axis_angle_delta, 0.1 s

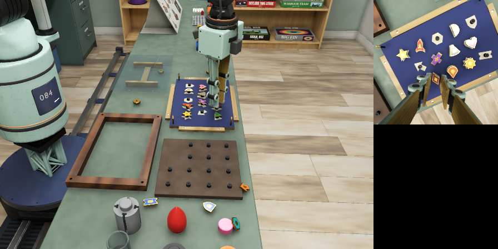R 809 86 52, 0 0 -100, 20 98 0, 24. Base. Camera 1082 -745 589, -33 73 -60, 91 42 0

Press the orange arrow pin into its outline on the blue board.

position: 1.5 -2.2 2.4; rotation: 0.00 -0.02 1.00 1.8
base: 0.0 0.0 0.0
